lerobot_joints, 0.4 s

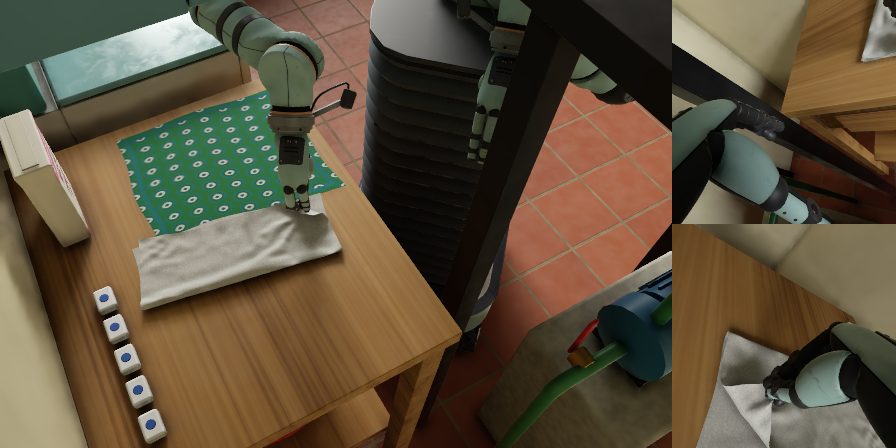R joints 17 47 -40 124 37 -79 75, 402 -177 48, 3 7 -100, 99 16 4, 0, tips 13 38 104, 19 43 106, 3 37 105. L joints 8 5 -53 143 88 153 154, 276 51 145, 0 0 -100, -100 0 0, 81, tips 13 10 103, 18 -89 104, 3 -89 105. Torso joints 259. Camera 904 21 783, -54 -16 -83, -28 96 0
{"right_j1.pos": 17.2, "right_j2.pos": 47.4, "right_j3.pos": -40.2, "right_j4.pos": 124.0, "right_j5.pos": 36.9, "right_j6.pos": -78.9, "right_j7.pos": 75.1, "right_grip.pos": 0, "right_thumb_x.pos": 12.7, "right_thumb_y.pos": 38.4, "right_thumb_z.pos": 104.4, "right_index_x.pos": 18.7, "right_index_y.pos": 42.6, "right_index_z.pos": 105.7, "right_middle_x.pos": 3.4, "right_middle_y.pos": 37.1, "right_middle_z.pos": 105.4, "left_j1.pos": 8.2, "left_j2.pos": 5.1, "left_j3.pos": -52.6, "left_j4.pos": 142.7, "left_j5.pos": 87.6, "left_j6.pos": 152.6, "left_j7.pos": 154.2, "left_grip.pos": 100, "left_thumb_x.pos": 12.7, "left_thumb_y.pos": 10.3, "left_thumb_z.pos": 103.3, "left_index_x.pos": 17.8, "left_index_y.pos": -89.0, "left_index_z.pos": 104.3, "left_middle_x.pos": 3.4, "left_middle_y.pos": -89.5, "left_middle_z.pos": 105.3, "t1.pos": 258.6}

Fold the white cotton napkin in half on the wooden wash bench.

{"right_j1.pos": 14.6, "right_j2.pos": 45.7, "right_j3.pos": -40.8, "right_j4.pos": 129.2, "right_j5.pos": 36.3, "right_j6.pos": -89.1, "right_j7.pos": 80.8, "right_grip.pos": 0, "right_thumb_x.pos": 13.9, "right_thumb_y.pos": 50.1, "right_thumb_z.pos": 99.5, "right_index_x.pos": 17.1, "right_index_y.pos": 32.5, "right_index_z.pos": 101.5, "right_middle_x.pos": 3.9, "right_middle_y.pos": 33.6, "right_middle_z.pos": 103.4, "left_j1.pos": 8.2, "left_j2.pos": 5.0, "left_j3.pos": -52.6, "left_j4.pos": 142.7, "left_j5.pos": 87.5, "left_j6.pos": 152.7, "left_j7.pos": 154.0, "left_grip.pos": 100, "left_thumb_x.pos": 12.7, "left_thumb_y.pos": 10.3, "left_thumb_z.pos": 103.3, "left_index_x.pos": 17.8, "left_index_y.pos": -89.0, "left_index_z.pos": 104.3, "left_middle_x.pos": 3.4, "left_middle_y.pos": -89.5, "left_middle_z.pos": 105.3, "t1.pos": 258.3}
